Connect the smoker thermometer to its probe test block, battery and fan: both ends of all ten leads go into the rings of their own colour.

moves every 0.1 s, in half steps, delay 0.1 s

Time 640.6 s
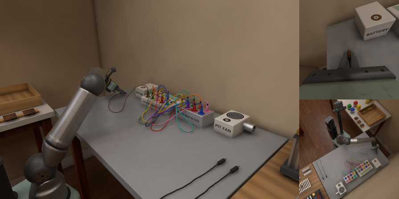C521 R454609566557568546549516415012e442561453

R489466489525520594500
R494466485524528598500
R498466484522534596500
R502468482519540593500e561546463
R506470481513548590500e553542460
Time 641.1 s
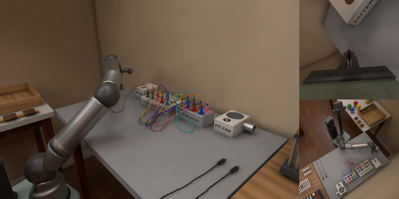C521 R452600562502582557493557418012e458568442

R511470479509556588500e538526456
R515470478504562583500
R519470476501570575500
R521472474500578564500
R526468471500586552500
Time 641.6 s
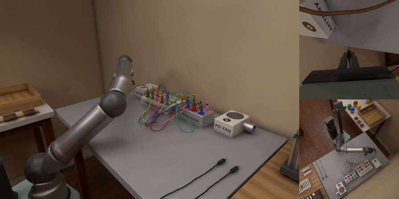C521 R456591556481569570416526452012e465572428

R536466470501588540500
R555460477503578525500
R580460486502562512500
R599468510491536505500
R605484533477512503500
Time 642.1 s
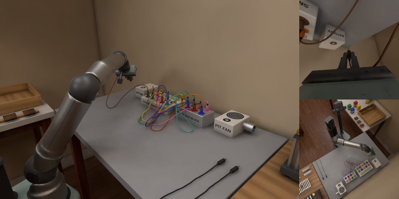C521 R471581550514566574402500518012e446552417

R584520539471502506500
R551544529471500506500
R524546515480500501500
R507538505
R500518500498500500500
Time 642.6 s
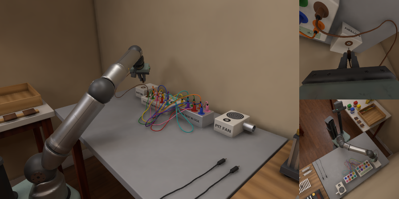C521 R487588557512581558402500520012e453563440

R500508500
hold
hold
hold
R500500500
